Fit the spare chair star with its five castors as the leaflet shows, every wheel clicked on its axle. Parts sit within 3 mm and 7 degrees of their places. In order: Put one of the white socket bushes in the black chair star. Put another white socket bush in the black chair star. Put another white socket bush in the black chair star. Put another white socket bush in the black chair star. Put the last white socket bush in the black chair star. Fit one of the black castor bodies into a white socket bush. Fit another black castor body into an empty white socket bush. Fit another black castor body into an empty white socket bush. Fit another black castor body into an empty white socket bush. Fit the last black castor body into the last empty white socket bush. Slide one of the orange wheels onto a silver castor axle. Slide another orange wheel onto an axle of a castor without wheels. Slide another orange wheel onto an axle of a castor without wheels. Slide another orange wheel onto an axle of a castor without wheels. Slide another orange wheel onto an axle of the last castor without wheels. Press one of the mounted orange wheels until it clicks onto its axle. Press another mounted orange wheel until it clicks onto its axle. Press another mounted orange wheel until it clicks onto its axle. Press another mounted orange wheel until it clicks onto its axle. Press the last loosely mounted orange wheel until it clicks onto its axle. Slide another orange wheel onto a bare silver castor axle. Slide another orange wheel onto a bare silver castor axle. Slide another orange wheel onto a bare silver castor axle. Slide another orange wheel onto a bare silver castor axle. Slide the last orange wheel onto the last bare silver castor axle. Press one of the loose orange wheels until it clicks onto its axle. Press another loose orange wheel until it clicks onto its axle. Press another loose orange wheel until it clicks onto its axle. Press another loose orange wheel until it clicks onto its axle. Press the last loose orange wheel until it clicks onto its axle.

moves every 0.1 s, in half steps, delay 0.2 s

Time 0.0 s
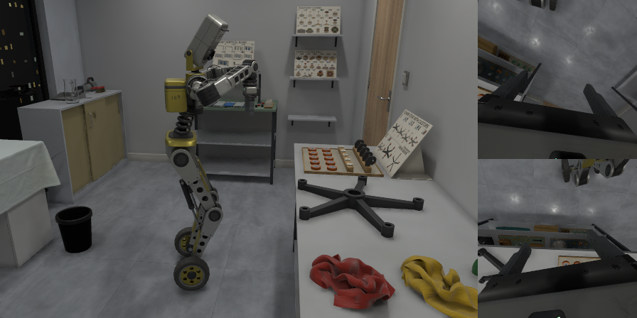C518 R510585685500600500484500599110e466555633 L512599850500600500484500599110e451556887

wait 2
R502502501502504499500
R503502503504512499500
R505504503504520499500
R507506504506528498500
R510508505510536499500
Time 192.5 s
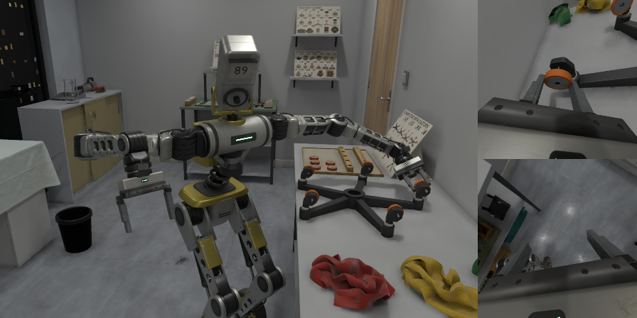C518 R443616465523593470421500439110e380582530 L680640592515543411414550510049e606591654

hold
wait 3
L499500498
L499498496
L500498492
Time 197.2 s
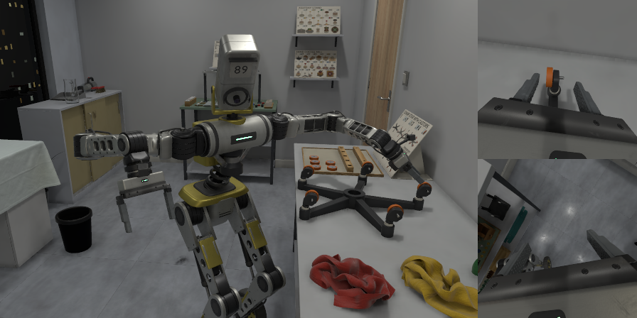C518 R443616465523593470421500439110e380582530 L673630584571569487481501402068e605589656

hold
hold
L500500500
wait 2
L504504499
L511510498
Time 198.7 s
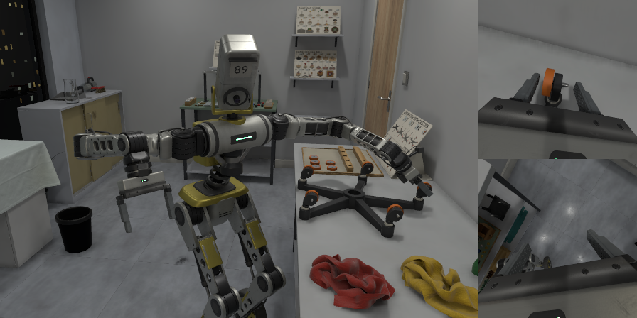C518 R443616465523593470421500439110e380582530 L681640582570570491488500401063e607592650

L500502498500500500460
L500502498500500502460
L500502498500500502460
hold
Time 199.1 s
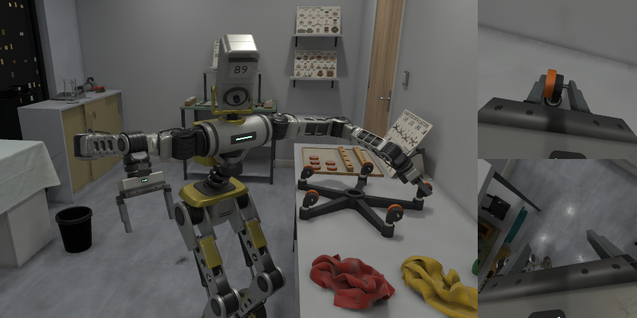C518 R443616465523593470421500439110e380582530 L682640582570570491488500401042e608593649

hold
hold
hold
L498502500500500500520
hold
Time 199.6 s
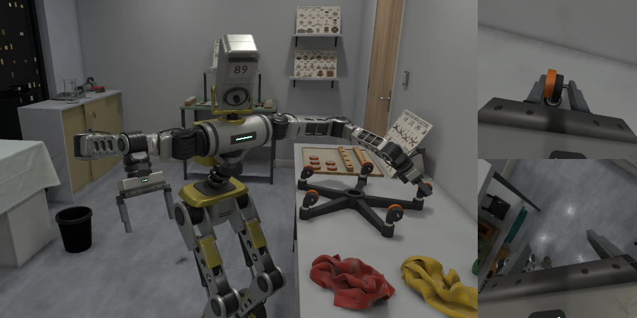C518 R443616465523593470421500439110e380582530 L682640582570571491488500401042e608593649

hold
L502498500
hold
hold
L498498500
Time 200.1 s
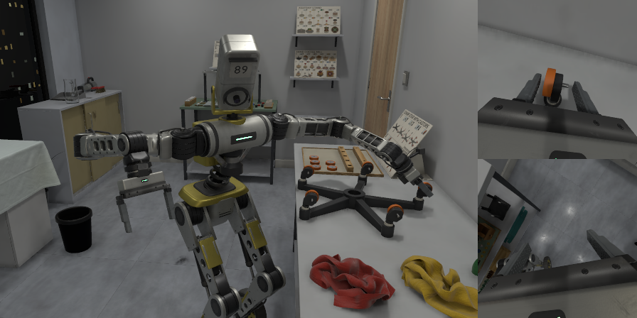C518 R443616465523593470421500439110e380582530 L682641582570571492488500401062e608593649

L494494501
L485486503
L472472504
L463460502
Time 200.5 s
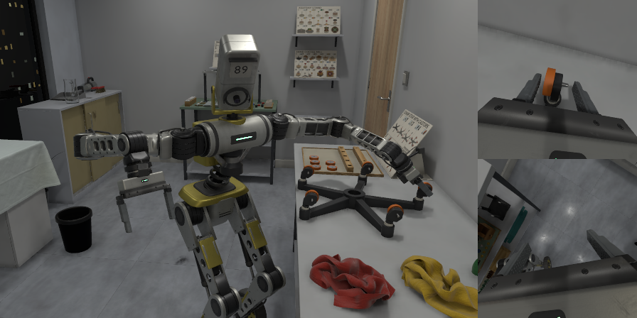C518 R443616465523593470421500439110e380582530 L680639582570571491488500401062e607592650

L451452489500500502500
L443450472501500504500
L434452446502502509500
L427458424502502511506
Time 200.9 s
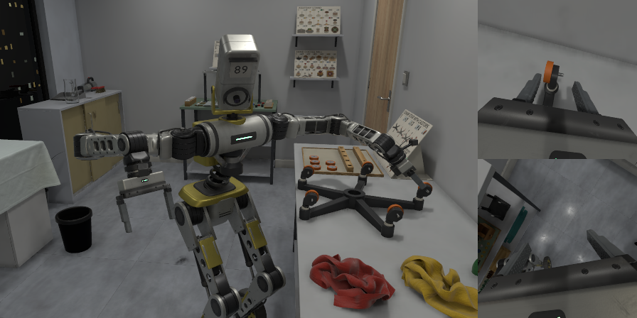C518 R443616465523593470421500439110e380582530 L670629580569572491488500401062e607590652

L422468412501500513500
L418478409503500513500
L417490407503500515500
L415502405501500515500
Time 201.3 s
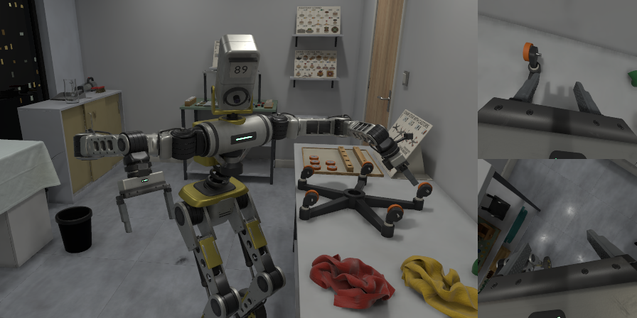C518 R443616465523593470421500439110e380582530 L654622562563578492487500401068e611591638

L415514405501502513500e502504402
Re500496502 L418522409501502513500e496502409
L428528420501500513500
L440530433502500511500
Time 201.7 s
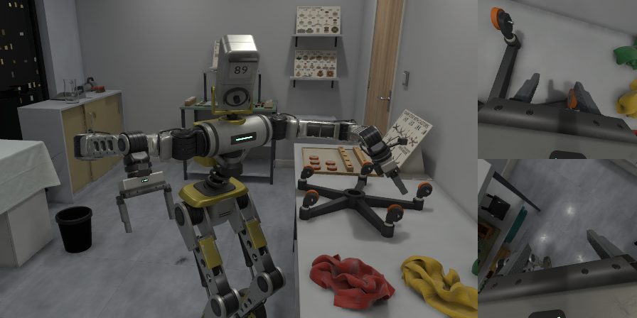C518 R443616465523593470421500439110e380581530 L635624542555583492486500401068e611591617

L456526451
L474518471501502504500
L489508487
hold
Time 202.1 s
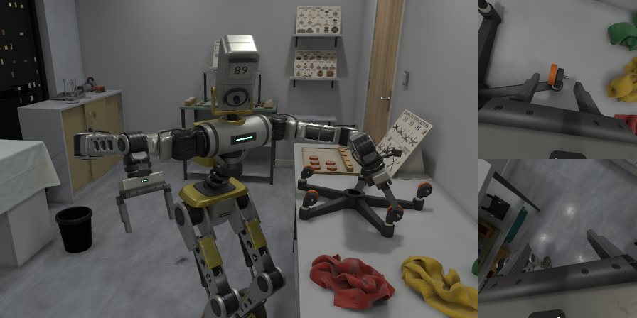C518 R443616465523593470421500439110e380581531 L626630531550586493486500401068e609593605

L500500500
hold
hold
hold
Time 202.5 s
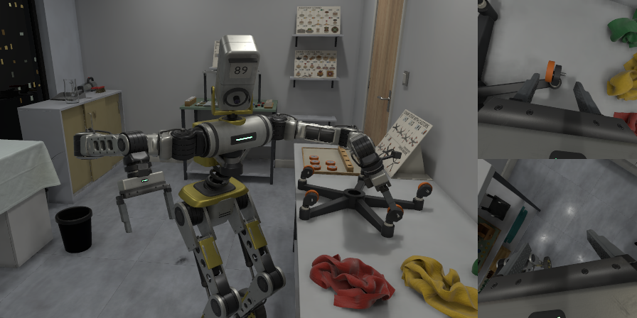C518 R443616465523593470421500439110e380581531 L625630531549587493486500401068e609594605

L504506499
L508514500500498500500
L515524499
L519532496
L523538497
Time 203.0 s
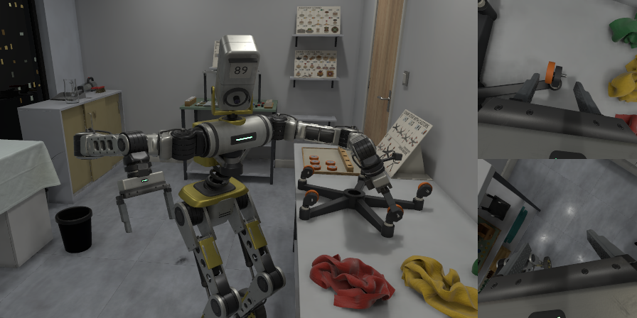C518 R443616465523593470421500439110e380581531 L627633531549587494487500401068e609595605

L523538497500498500500
L517528498
L511518498500500500460
L504508499498500500460
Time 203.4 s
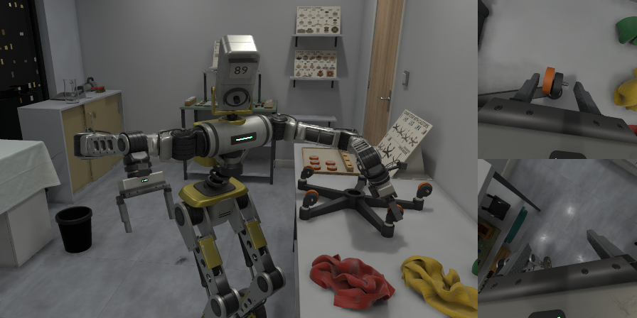C518 R443616465523593470421500439110e380581531 L632640530549587494488500401068e609598605

L500502498498500500460
L499500498500500500460
L500502498500500500460
L500502500500500500460
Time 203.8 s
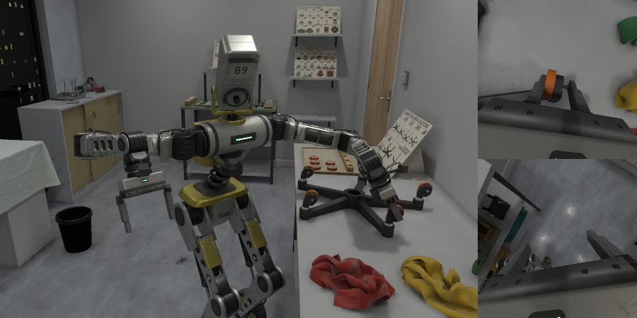C518 R443616465523593470421500439110e380581531 L632641530550587493488500401042e609598605

hold
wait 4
L500502500500500500520
hold
hold
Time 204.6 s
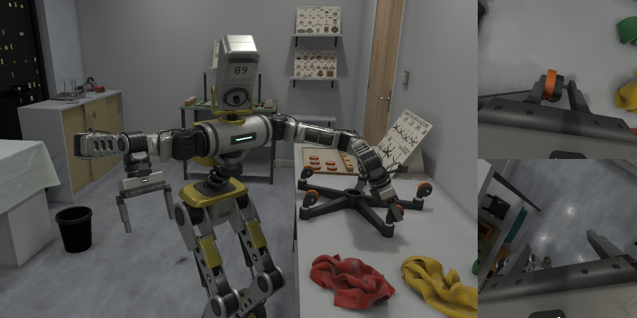C518 R443616465523593470421500439110e380581531 L632641530550587493488500401042e608598605

hold
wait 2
R513502505500498500460 L496492501
R528504511500496500460 L491482502
R555506521499490498460 L483466502
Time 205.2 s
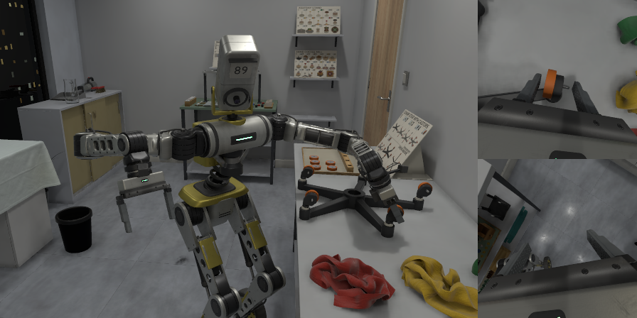C518 R443616465523593470421500439110e380581531 L632641530550587494488500401062e608598605

R580508529499486498500 L476456505
R603510532499482498500 L475454521502504500500
R618514533499480498500 L480458541501512502500
R624512533499482496500 L492466572503520505500
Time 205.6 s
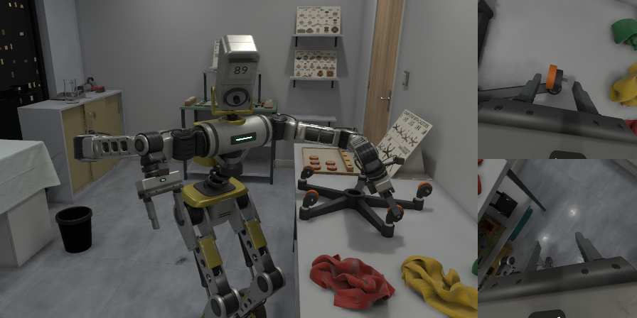C518 R457617470526592472426500432069e382581526 L628634531550586493487500401062e609596605

R624510531499484496500 L498474596503526505500
R623510535499484496500 L503478612503532505500
R620510540499484498500 L504480616504534507500
R616508549497486497500e600518424 L504482618504534507500
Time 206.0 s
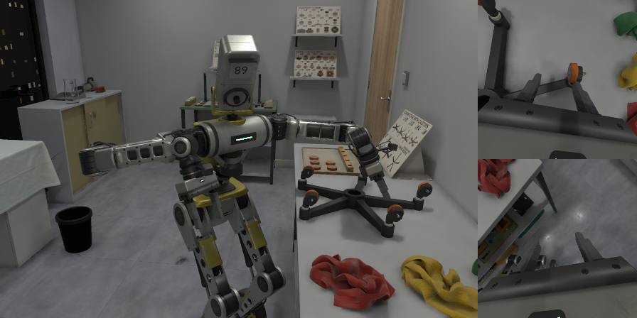C518 R483620477532591475436501423069e394586507 L626626547546588487471501404062e612593621

R614508557497486497500 L504482618503534507500
R607508568499486498500 L503482620503534505500
R601508577500486498500 L503482620505534505500
R594508583499486496500 L504480618504532507500
